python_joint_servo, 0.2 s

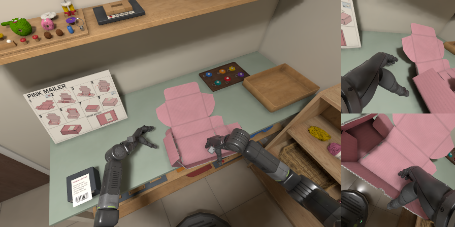R joints 26 25 -34 108 28 -92 35, 430 -129 861, -26 6 -96, 96 12 -25, 94, tips 15 -8 124, 21 102 126, 4 101 126, -12 101 122, -27 99 105. L joints 37 26 -30 65 84 -46 9, 599 136 882, -5 -79 -61, -100 5 1, 96, tips 15 10 123, 21 -104 125, 4 -104 125, -13 -105 121, -28 -103 103. Torso joints 354. Base. Camera 169 130 1640, 58 -13 -80, -28 -96 -4
right.servo_j([0.459, 0.428, -0.594, 1.879, 0.486, -1.600, 0.609])
right.gripper.move(0.094)
right.move_thumb(0.015, -0.008, 0.124)
right.move_index(0.021, 0.102, 0.126)
right.move_middle(0.004, 0.101, 0.126)
right.move_ring(-0.012, 0.101, 0.122)
right.move_little(-0.027, 0.099, 0.105)
left.servo_j([0.654, 0.458, -0.530, 1.129, 1.462, -0.805, 0.158])
left.gripper.move(0.096)
left.move_thumb(0.015, 0.010, 0.123)
left.move_index(0.021, -0.104, 0.125)
left.move_middle(0.004, -0.104, 0.125)
left.move_ring(-0.013, -0.105, 0.121)
left.move_little(-0.028, -0.103, 0.103)
torso.move(0.354)
base.move(0.000, 0.000, 0.000)

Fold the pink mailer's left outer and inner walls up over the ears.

right.servo_j([0.480, 0.409, -0.588, 1.830, 0.504, -1.641, 0.625])
right.move_thumb(0.015, -0.008, 0.125)
right.move_middle(0.004, 0.102, 0.126)
right.move_ring(-0.012, 0.102, 0.122)
right.move_little(-0.028, 0.101, 0.104)
left.servo_j([0.716, 0.388, -0.518, 0.964, 1.535, -0.855, -0.018])
left.move_ring(-0.012, -0.105, 0.122)
